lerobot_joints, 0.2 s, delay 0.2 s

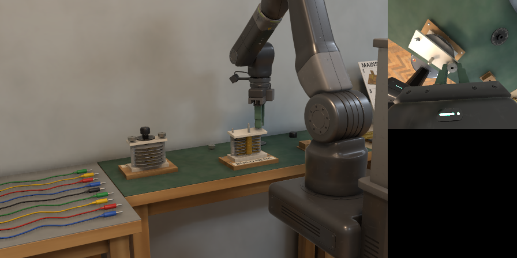R joints -4 32 100 0 48 -42, 483 -39 122, 0 0 -100, 71 -70 0, 23. Torso joints 513. Base. Camera -826 749 494, 89 -38 -25, -40 -92 -3
{"j1.pos": -3.6, "j2.pos": 32.1, "j3.pos": 99.9, "j4.pos": -0.1, "j5.pos": 48.1, "j6.pos": -41.7, "grip.pos": 21, "t1.pos": 512.7, "forward.pos": 0.0, "left.pos": 0.0, "turn_left.pos": 0.0}

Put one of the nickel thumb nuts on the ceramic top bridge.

{"j1.pos": -4.0, "j2.pos": 32.1, "j3.pos": 100.1, "j4.pos": -0.1, "j5.pos": 47.5, "j6.pos": 11.6, "grip.pos": 0, "t1.pos": 512.6, "forward.pos": 0.1, "left.pos": 0.0, "turn_left.pos": 0.0}
